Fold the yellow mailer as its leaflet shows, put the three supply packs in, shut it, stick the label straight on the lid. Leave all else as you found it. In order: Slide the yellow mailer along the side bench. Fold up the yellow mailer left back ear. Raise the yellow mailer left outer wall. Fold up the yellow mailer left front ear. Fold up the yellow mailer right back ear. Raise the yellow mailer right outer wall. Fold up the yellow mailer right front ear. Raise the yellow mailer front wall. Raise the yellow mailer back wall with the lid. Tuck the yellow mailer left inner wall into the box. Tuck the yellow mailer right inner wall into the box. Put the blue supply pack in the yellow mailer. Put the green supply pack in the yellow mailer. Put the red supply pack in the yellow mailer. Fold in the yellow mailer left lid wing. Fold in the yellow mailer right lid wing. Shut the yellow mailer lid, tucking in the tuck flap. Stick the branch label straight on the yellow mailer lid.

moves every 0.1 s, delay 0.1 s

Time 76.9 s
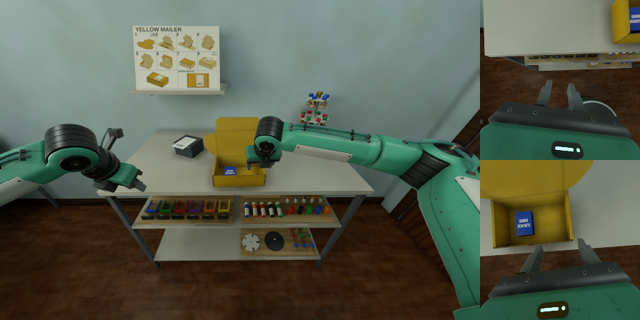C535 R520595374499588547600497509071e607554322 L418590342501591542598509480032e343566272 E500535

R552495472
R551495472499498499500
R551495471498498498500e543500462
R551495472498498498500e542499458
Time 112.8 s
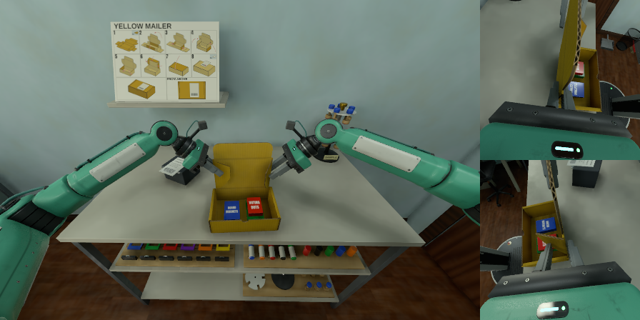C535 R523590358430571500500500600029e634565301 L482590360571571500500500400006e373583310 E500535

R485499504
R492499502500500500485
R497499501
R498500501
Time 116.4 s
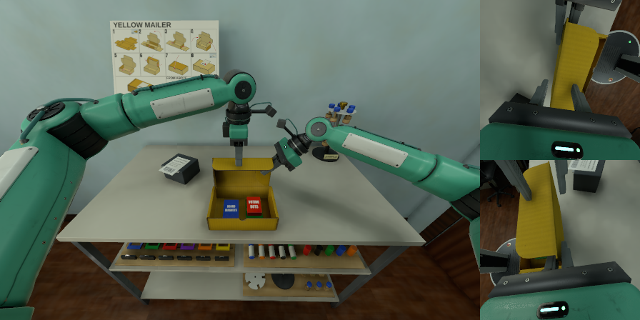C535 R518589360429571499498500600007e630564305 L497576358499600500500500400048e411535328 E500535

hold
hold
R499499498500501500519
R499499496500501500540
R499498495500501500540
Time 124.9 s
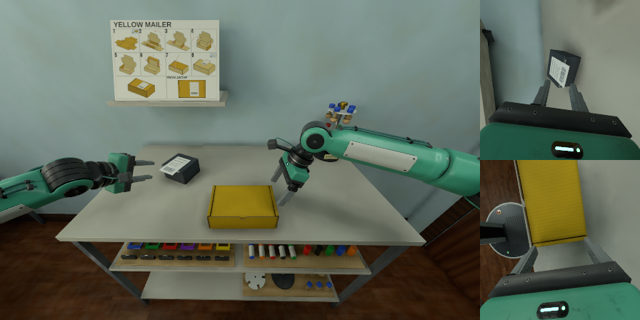C535 R529600346466594500500500600096e631556305 L419590365535553578478585452040e337561254 E500535

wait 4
L502499499
R501500499
hold
R501499499
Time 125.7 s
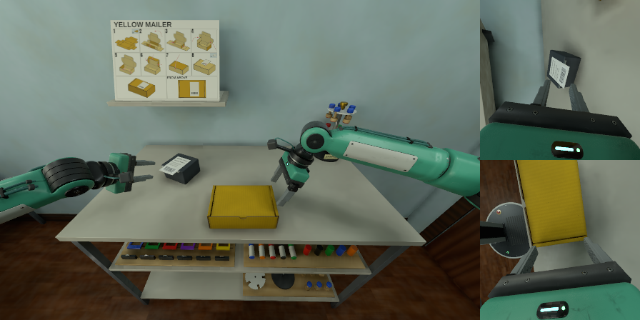C535 R529600346466594500500500600096e631556305 L419590365535553578478585452040e337561254 E500535

R501499499
L501501501501500499500
L500512509506500497500
L499524516511501495500
L500529518512502495500e502509509
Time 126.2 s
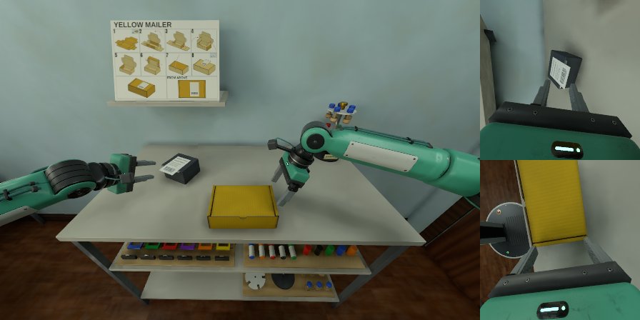C535 R529600346466594500500500600096e631556305 L419592367536549580480587455040e337562255 E500535

L501527517512502495489
L504521517510501495500
L507516518508500496490
L509507518506500498500
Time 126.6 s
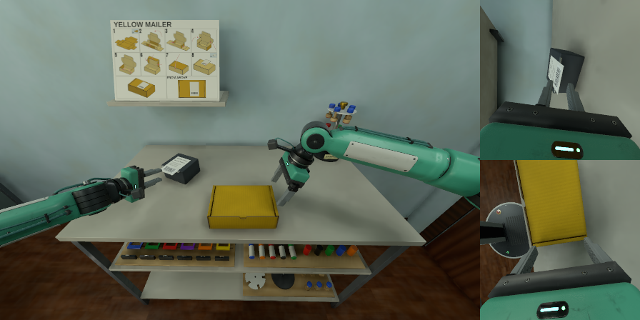C535 R529600346466594500500500600096e631556305 L420604375541532585487595471029e339568259 E500535

L509502516
L506499511
hold
hold
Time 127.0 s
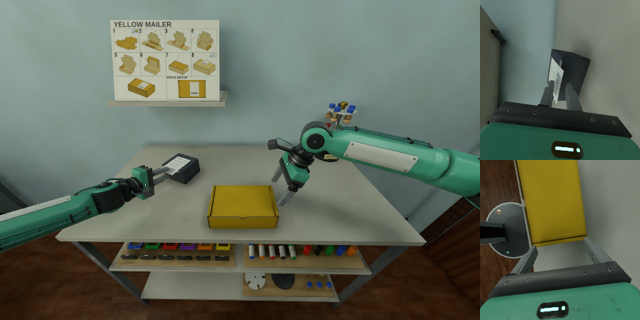C535 R529600346466594500500500600096e631556304 L423607382542527587488596475024e341573265 E500535

L500498499500500500476
hold
L501499499
hold
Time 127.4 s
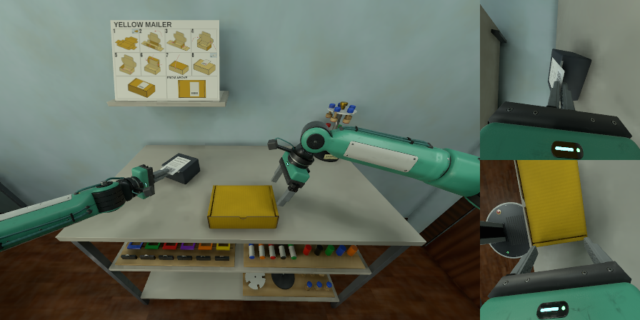C535 R529600346466594500500500600096e631556305 L423606383542527587488596476003e341573266 E500535

hold
hold
hold
L500500498
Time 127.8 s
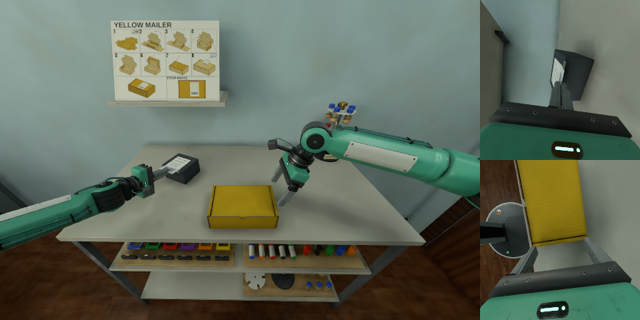C535 R529600346466594500500500600096e631556305 L423605383542525587489597477001e341573266 E500535

L500492497
L499483494498500500500
L498473491501500499500
L497469491502500499500
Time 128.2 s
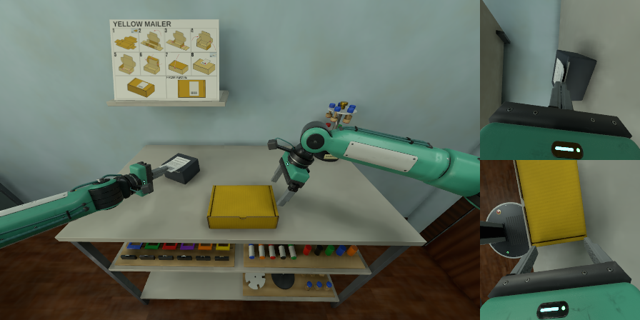C535 R529600346466594500500500600096e631556304 L423601382542526587489596476000e340570264 E500535

L497470492503500499500
L498479495
L500491497
L501497499
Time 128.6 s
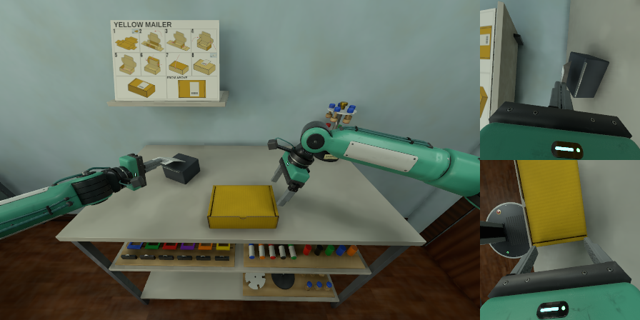C535 R529600346466594500500500600096e631556305 L421590379542523588490597479000e339567260 E500535

hold
L500499499
L495496487
L487491471
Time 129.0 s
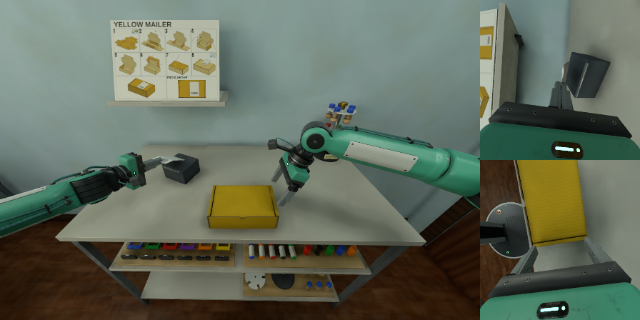C535 R529600346466594500500500600096e631556305 L421590379542523588490597479000e339567260 E500535

L482488461501500500500
L482488460
L488492472
L496496488
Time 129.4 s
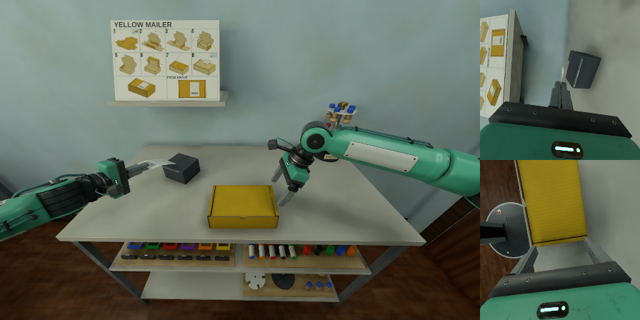C535 R529600346466594500500500600096e631556305 L414586365542522588490598480000e336563243 E500535

hold
hold
hold
B494500500
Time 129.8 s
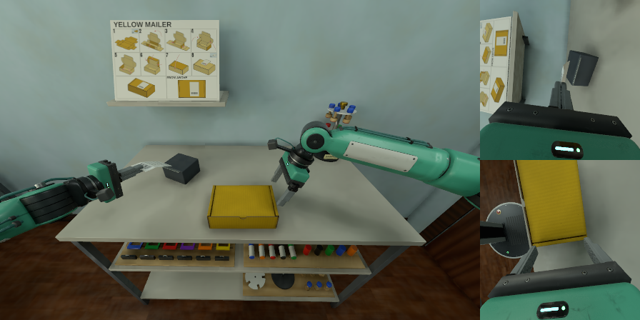C535 R529600346466594500500500600096e631556305 L413585362542522588490597480000e335562239 E500535

B482500500
B467500500
B454500500
B446500501
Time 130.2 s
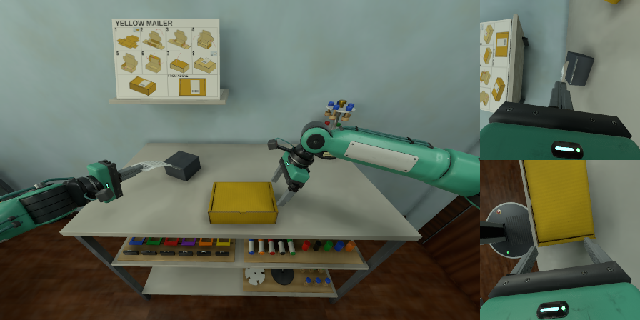C536 R529600345466594500500500600096e631555303 L413585361542522588490597480000e335562237 E500535

B444501501
B447501500
B456500500
B469500500
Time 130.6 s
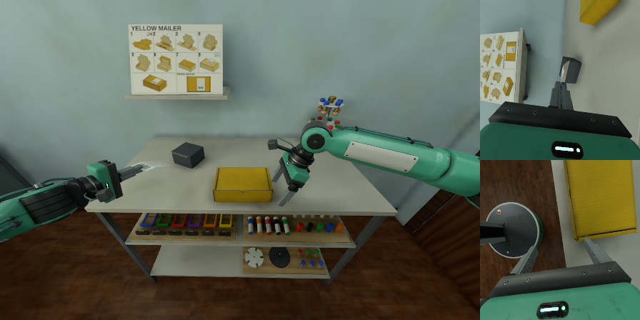C535 R529599346466594500500500600096e631556305 L413585362542522588490598480000e335562240 E500535

B484500500
hold
hold
hold
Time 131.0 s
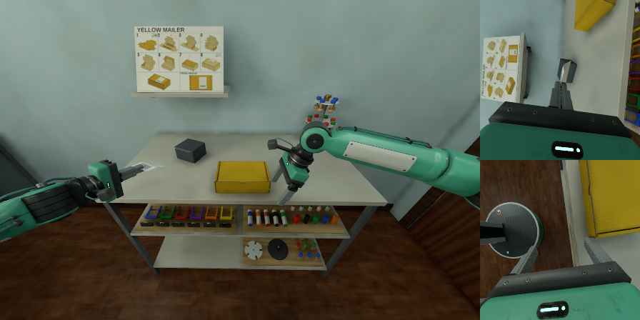C535 R529600347466594500500500600096e631556306 L413585363542522588490598480000e335562241 E500535

hold
hold
hold
hold
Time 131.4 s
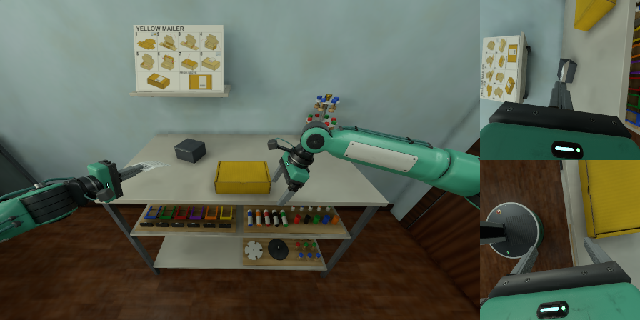C535 R529600346466594500500500600096e631556305 L413585362542522588490598480000e335562240 E500535

hold
hold
R498491519500500495476 L521500502500497500500
R495484540500500491460 L541501505500495500500
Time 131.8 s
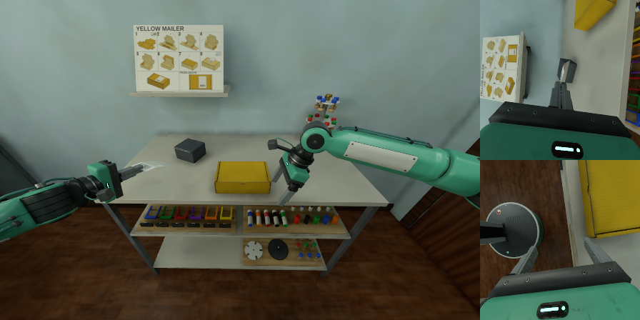C535 R529600346466594500500500600096e631556305 L413585362542522588490598480000e335562239 E500535

R493482550500500489460 L549502508501494500500
R493483549500500488460e457479528 L548501507501493500500
R494480548501500488476e454478526 L549500505501493500500
R494479548501501488473e451480524 L549500505501493500500
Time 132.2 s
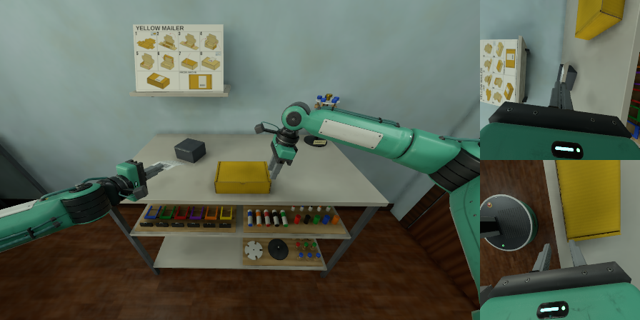C535 R527593365481598499500501600028e615549316 L432586365534522591492598480000e339567259 E500535

R494481548501501489500e449483522 L549501506500494500500
R494483545501500490500e450485518 L548501507500494500500
R497489527501500493500 L548501507501493500500e540514562
R500495509 L548501506501493500500e546513559
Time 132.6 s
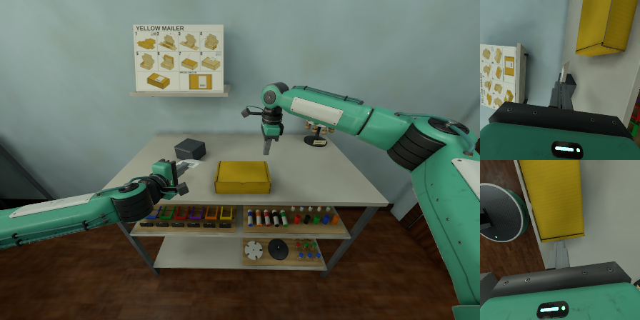C535 R524585386497600499501501600000e595541325 L453587368525521594494598480000e351574287 E500535

L549500505501493500500e551512555
L549501506500493500500
L548501507500494500500
L547501507500494500500
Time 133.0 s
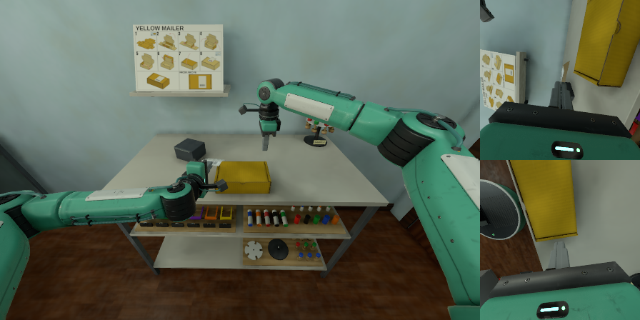C535 R524584389500600500501500600000e592540326 L473588371515520597496598480000e373579310 E500535

L547501506501493500500
L548501506501493500500e561508528
L548501506501494500500e560504523
L544501505500494500500e555502518
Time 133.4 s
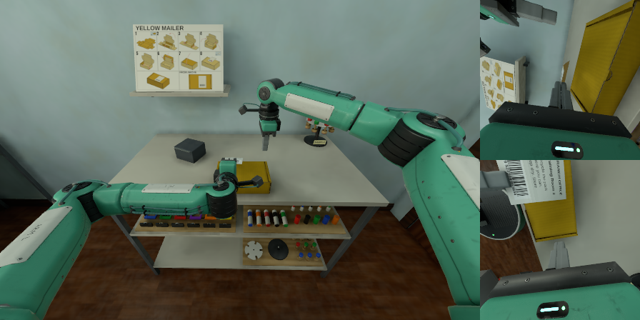C535 R524584389500600500501500600000e592540326 L494589374506520598498598481000e399584325 E500535

L527501502
L509499500
hold
hold
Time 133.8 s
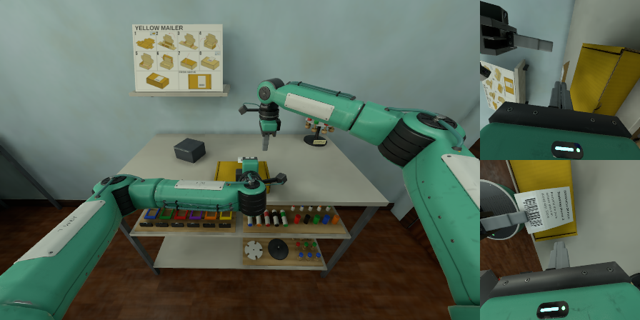C535 R524584388500600500501500600000e591540326 L506589376500520598499598480000e414584329 E500535

hold
hold
L499500499
L498500499
